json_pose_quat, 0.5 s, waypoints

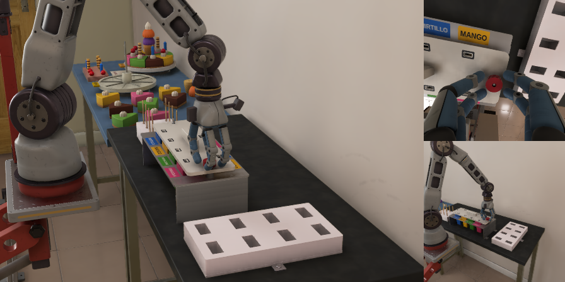R 634 -190 139, 1 0 -100, 21 -98 0, 31, tips 18 -24 147, 18 23 146, -18 24 146, -18 -22 146. Camera 222 -1509 698, 28 89 -35, 95 -31 -1
{"arm": {"position": [0.634, -0.190, 0.139], "rotation": [0.002, 0.995, 0.104, 0.003], "gripper": 0.031, "thumb": [0.018, -0.024, 0.147], "index": [0.018, 0.023, 0.146], "middle": [-0.018, 0.024, 0.146], "ring": [-0.018, -0.022, 0.146]}}

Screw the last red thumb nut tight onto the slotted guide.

{"arm": {"position": [0.642, -0.156, 0.161], "rotation": [0.002, 0.995, 0.103, 0.003], "gripper": 0.029, "thumb": [0.018, -0.023, 0.147], "index": [0.018, 0.022, 0.146], "middle": [-0.018, 0.023, 0.146], "ring": [-0.018, -0.023, 0.146]}}
